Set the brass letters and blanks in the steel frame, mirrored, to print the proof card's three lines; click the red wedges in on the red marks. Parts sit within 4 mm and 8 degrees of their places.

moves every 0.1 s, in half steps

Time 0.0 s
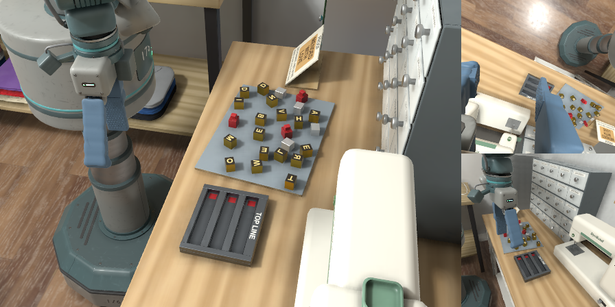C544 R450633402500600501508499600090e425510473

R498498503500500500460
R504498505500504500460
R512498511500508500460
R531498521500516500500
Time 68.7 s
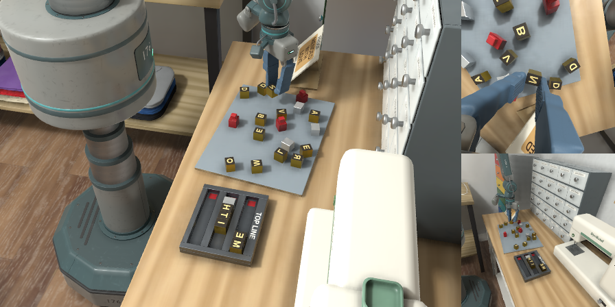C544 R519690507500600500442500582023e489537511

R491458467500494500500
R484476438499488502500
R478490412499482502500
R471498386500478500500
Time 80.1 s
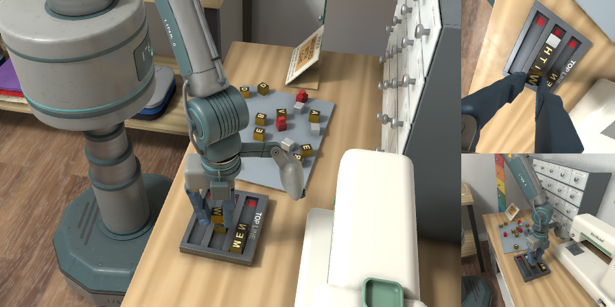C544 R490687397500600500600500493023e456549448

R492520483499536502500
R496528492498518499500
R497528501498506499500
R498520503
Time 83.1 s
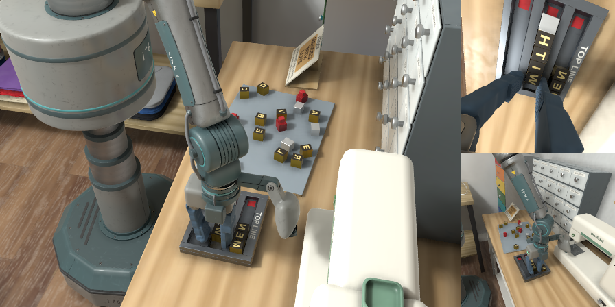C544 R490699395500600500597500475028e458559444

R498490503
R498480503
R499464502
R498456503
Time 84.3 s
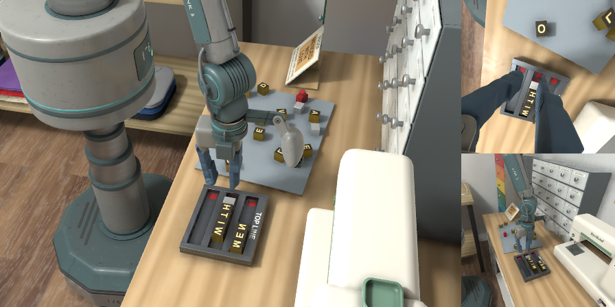C544 R494689427500600499598500482028e464540461

R518498636503492499500
R518498636503490499500
R518498636502490501500
R517498638500492500500
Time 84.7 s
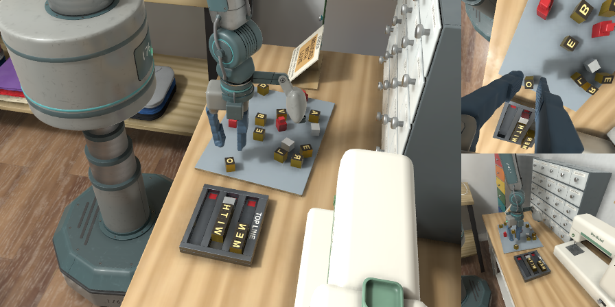C544 R497689455500600500599500488028e472535475

R519498639501492498500
R520498637503492499500
R520498637503492499500
R518500636503492499500
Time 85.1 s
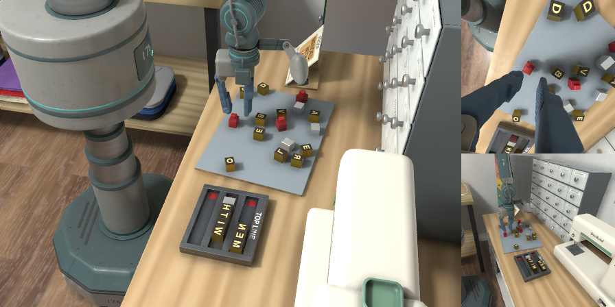C544 R501689484500600499600500494028e480532493

R516504625503492499500
R515508609502492501500
R511512583
R509512557501496498500
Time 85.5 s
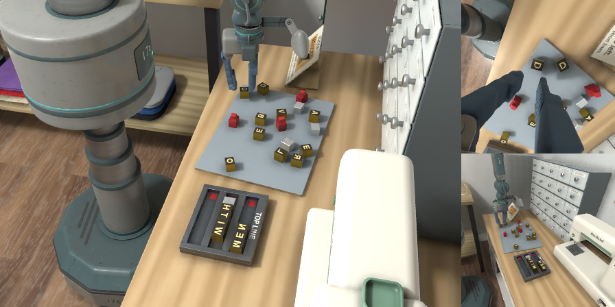C544 R504691506499600499600501499028e486533510

R504510529501498498500
R500504510
hold
hold
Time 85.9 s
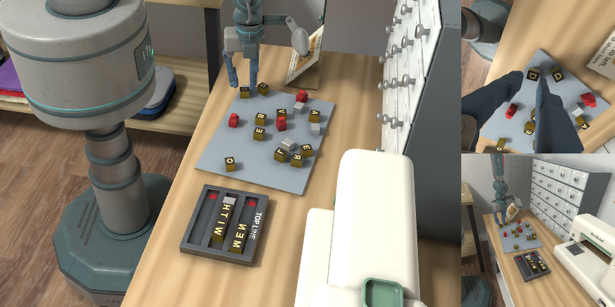C544 R504693510500600500600500500028e487534512

R499498502
hold
R497500501
R498502496
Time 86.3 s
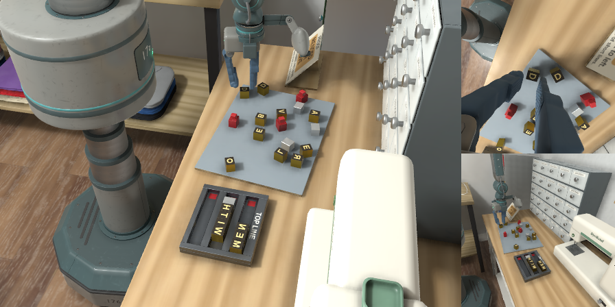C544 R504693510500600500600500500028e487535512

R499506494
R499514494
R499520497
R498522499
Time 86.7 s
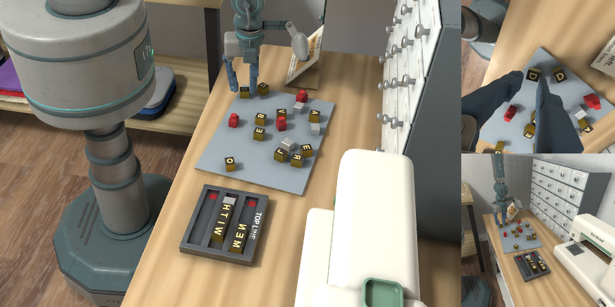C544 R504696509500600500600500500028e489537511

R498522499
R497516501
R497508501
hold
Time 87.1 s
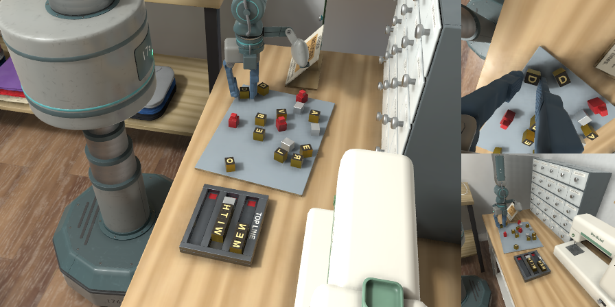C544 R504700509500600500600500500028e491541511

hold
R497498501
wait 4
R498498499
hold
hold
hold
R499498502500500500472
hold
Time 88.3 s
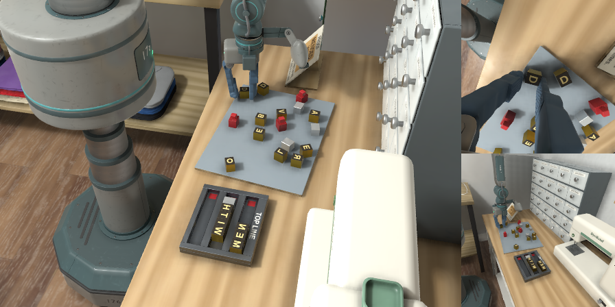C544 R504700509500600500600500500028e491541511

hold
hold
hold
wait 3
R498486499
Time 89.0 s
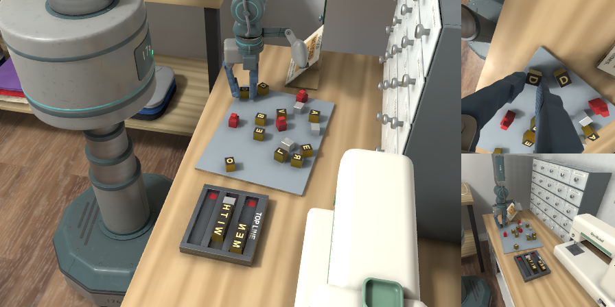C544 R504700509500600500600500500023e491541511

R498472499
R497454501
R498444499500498500500
R497446486500488500500
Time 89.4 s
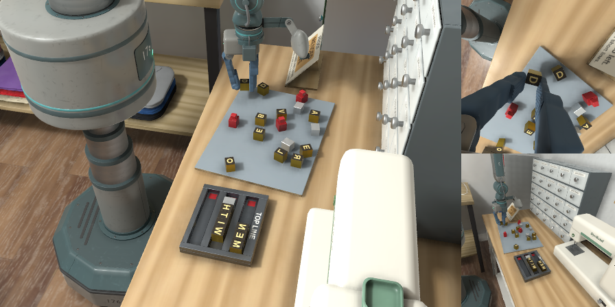C544 R504692509500600500600500501023e486534511

R495460468500472500500
R493478439500450500500
R494490413499430502500
R491496389499410502500
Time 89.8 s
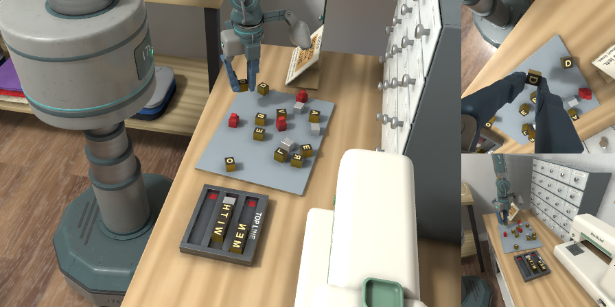C544 R503687497500600500594500534023e481530503

R487498377499398502500
R486498372498394499500
R487498370498392499500
R489496371497390501500
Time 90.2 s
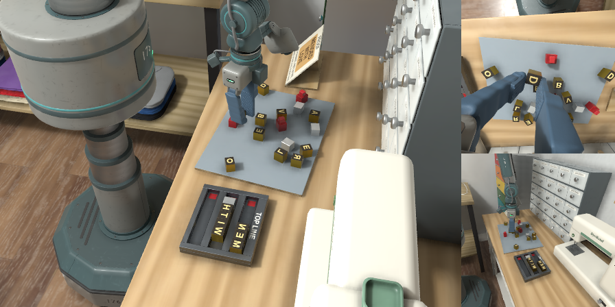C544 R502687471501600501545499589023e475532485

R489496371496390502500
R487498370496390502500
R487498367497388501500
R488496366497386501500
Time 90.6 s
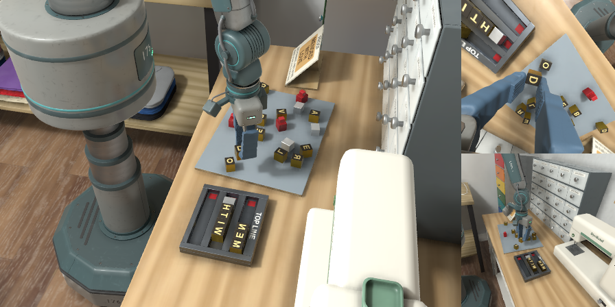C544 R500687443500600501466499594023e469536470

R488496366497388501500
R490498377496396502500
R491502392494408501500
R494510421496432499500
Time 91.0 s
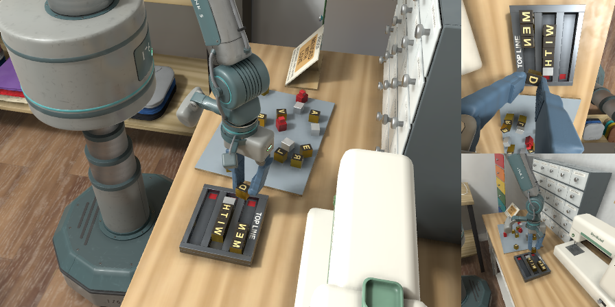C544 R498687418500600501411499546023e463544458

R495518448497454501500
R498526472497474501500
R500530490
R499524502
